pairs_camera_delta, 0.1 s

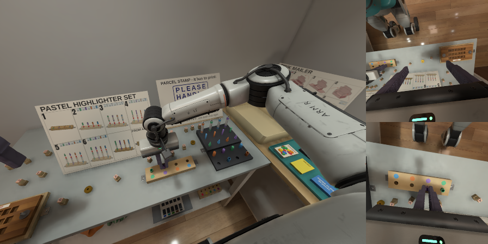R -83 185 525, 0 75 67, -95 20 -23, 12. L -398 90 225, 0 74 67, -94 22 -24, 128. Base. Head -19 42. Camera 1311, 0 -74 -67

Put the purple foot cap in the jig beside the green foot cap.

R: position x=+0 y=+4 z=+4 grip=-12 | L: position x=+0 y=+0 z=+0 | base forward=+0 left=+0 turn_left=+0.0 | head pan=+0.2 tilt=-0.1
